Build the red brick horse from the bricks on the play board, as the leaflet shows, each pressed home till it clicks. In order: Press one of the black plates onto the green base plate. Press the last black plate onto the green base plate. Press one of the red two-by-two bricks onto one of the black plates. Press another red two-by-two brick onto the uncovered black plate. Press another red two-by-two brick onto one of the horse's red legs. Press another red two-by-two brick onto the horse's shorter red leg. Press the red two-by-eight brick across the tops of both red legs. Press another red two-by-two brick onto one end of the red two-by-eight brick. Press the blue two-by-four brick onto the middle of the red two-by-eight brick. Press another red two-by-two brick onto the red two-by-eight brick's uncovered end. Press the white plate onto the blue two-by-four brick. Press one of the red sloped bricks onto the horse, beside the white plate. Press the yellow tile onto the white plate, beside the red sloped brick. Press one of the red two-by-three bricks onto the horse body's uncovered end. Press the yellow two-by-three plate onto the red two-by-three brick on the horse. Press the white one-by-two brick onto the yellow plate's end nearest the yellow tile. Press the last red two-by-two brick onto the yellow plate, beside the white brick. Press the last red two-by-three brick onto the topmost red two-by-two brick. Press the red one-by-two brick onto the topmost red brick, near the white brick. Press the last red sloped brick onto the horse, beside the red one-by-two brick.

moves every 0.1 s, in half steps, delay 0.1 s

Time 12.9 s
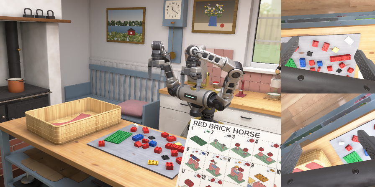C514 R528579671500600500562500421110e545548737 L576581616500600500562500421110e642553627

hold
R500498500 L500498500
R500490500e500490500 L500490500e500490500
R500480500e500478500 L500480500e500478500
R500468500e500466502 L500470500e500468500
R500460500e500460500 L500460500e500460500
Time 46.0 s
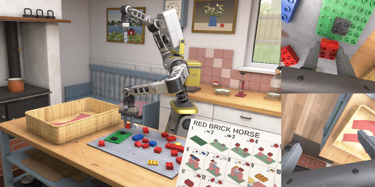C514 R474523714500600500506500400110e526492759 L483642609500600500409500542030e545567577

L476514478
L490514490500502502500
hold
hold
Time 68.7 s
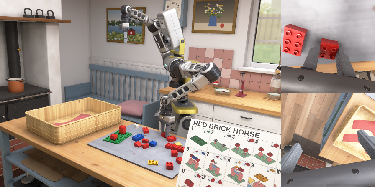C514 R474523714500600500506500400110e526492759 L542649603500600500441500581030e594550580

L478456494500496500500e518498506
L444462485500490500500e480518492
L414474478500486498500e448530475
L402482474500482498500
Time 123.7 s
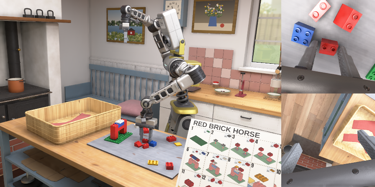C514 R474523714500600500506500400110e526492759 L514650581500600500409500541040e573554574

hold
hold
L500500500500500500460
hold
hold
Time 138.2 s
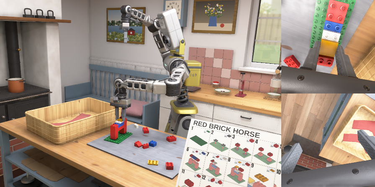C514 R475523714500600500506500400110e526492759 L477627599500600500410500544058e545572578

hold
L500486500
L500464500
L520450496500506500500
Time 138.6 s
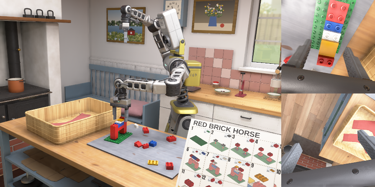C514 R474523714500600500506500400110e526492759 L477625599500600500410500544063e545571578

L554450493500514500500
L584466490500520500500
L602488488500522500500
L606506488502522500500
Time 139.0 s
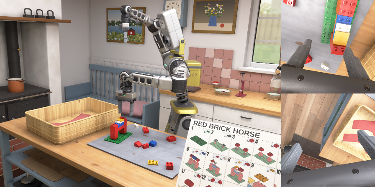C514 R475523714500600500506500400110e526492759 L490617598500600499416500554063e561562574

L606520488502524500500
L606528488500524498500e602436512
L604532488500524498500
L602534488502522500500
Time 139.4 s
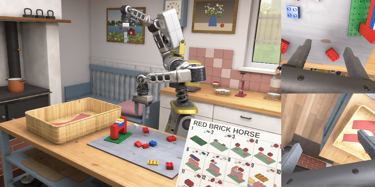C514 R475523714500600500506500400110e526492759 L513621595500600500426500568063e583548577

L604536486500522500500
L602534486500524500500
L602534488500524498500
L594538488500522498500e549464537
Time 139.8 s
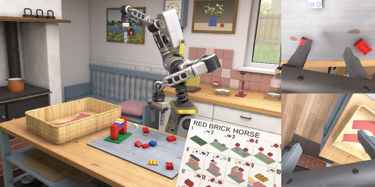C514 R475523714500600500506500400110e526492759 L535629592499600500439500580063e598535585

L580544490500520500500
L556544493500514500500
L530540497500508498500
L508530498
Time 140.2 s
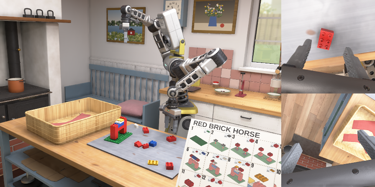C514 R475523714500600500506500400110e526492759 L550638591500600500450500587063e601533588

L502514498
hold
L500500500
hold
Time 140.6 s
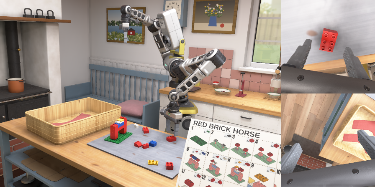C514 R475523714500600500506500400110e526492759 L550640590500600500451500587063e600533587

hold
L500522500
L500542500
L500546500e480530480
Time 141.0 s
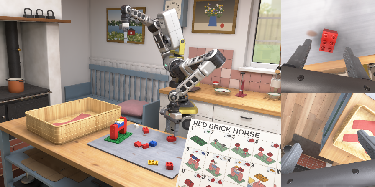C514 R475523714500600500506500400110e526492759 L550644590500600500451500587063e597536585

L500536500
L500520500
hold
hold
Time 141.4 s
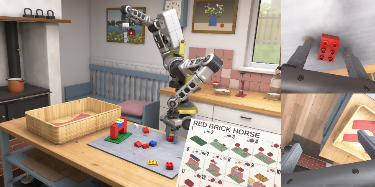C514 R475523714500600500506500400110e526492759 L550650590500600500450500587063e595539583

hold
L500500500500500500460
L500500500500500500460
L500500500500500500460
L500500500500500500469
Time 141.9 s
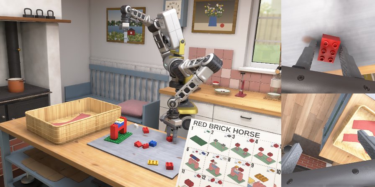C514 R474523714500600500506500400110e526492759 L550650590500600500450500587031e595539583

hold
hold
L498488500
L496464500
L476450500500494500500
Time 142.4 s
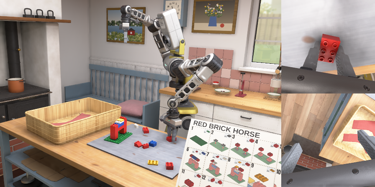C514 R474523714500600500506500400110e526492759 L550647590500600500450500587030e597537584

L438450499500486500500
L408458496500482500500e474532477
L396464494500478500500e459546469
L394468494500476500500e449550467
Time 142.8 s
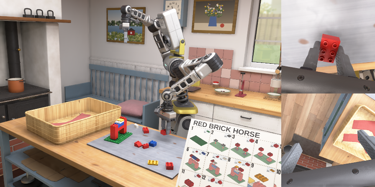C514 R474523714500600500506500400110e526492759 L536638590500600500442500581030e592542581

L394468494500476500500
L394468494500478502500
L394468496500478502500
L394466496500476500500
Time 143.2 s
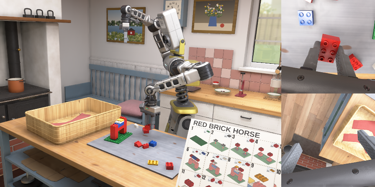C514 R474523714500600500506500400110e526492759 L513631588500600500428500570030e578553575

L394466496498476500500
L394468494498478500500
L394468494500478500500
L398470496500478500500
